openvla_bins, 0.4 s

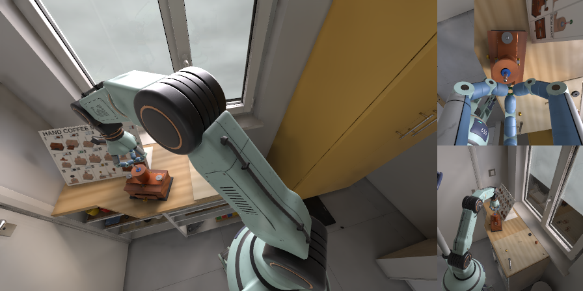R -342 63 596, 0 65 76, 53 -64 55, 10, tips 0 -12 132, 11 7 132, -12 7 132. Base. Camera 733, 0 -65 -76

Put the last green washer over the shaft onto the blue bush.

123 134 125 128 128 128 0 128 128 128 128 128 128 128 128 128 128 128 128
